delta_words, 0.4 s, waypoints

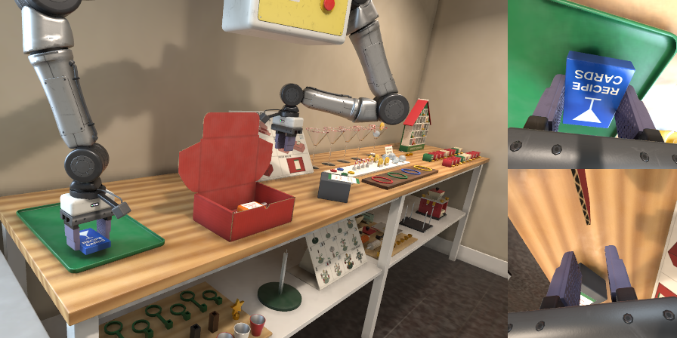R 129 228 1188, 0 100 0, -70 0 72, 30. L -323 387 717, 0 100 0, -62 0 -78, 56. Base. Camera 1281, 3 26 97, 99 -11 0

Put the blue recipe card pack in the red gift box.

R left 1 L right 45 up 53 away 23 cw 14 close 2 B500500500
